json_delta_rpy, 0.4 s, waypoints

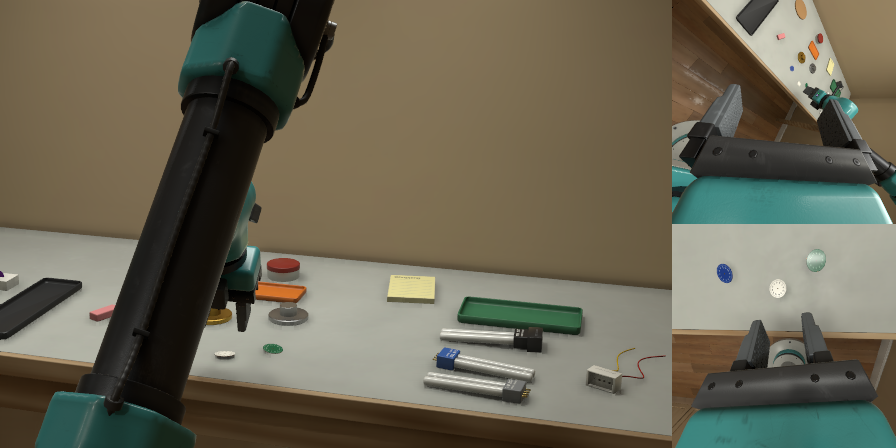R 649 -57 83, 42 12 -90, 17 -98 -5, 42. L 375 230 331, 82 -4 -58, 37 -73 57, 94. Camera -537 -560 581, 92 27 -28, 29 -96 1

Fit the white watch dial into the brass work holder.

{"right": {"position": {"x": 10.6, "y": 14.5, "z": -17.3}, "rotation": {"roll": -0.5, "pitch": 0.7, "yaw": -1.8}}, "left": {"position": {"x": 0.0, "y": 0.1, "z": -0.1}, "rotation": {"roll": -0.1, "pitch": 0.0, "yaw": 0.0}}}
